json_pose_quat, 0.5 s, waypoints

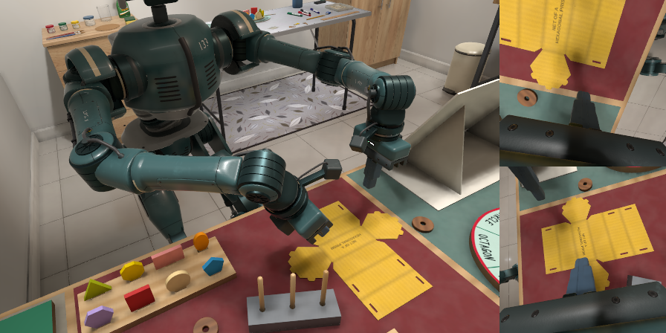R 629 -38 80, 11 55 -83, 98 -21 -1, 0. L 598 155 64, -2 -6 -100, -98 19 1, 0. Base. Camera 903 -384 554, -65 47 -60, 62 78 -6
{"right": {"position": [0.629, -0.038, 0.080], "rotation": [0.188, -0.743, -0.602, -0.223], "gripper": 0.000}, "left": {"position": [0.598, 0.155, 0.064], "rotation": [0.026, 0.636, -0.771, 0.016], "gripper": 0.000}, "base": [0.000, 0.000, 0.000]}

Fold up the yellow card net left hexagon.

{"right": {"position": [0.639, -0.017, 0.045], "rotation": [0.184, -0.740, -0.607, -0.224]}, "left": {"position": [0.598, 0.156, 0.042], "rotation": [-0.007, 0.635, -0.772, -0.009]}}
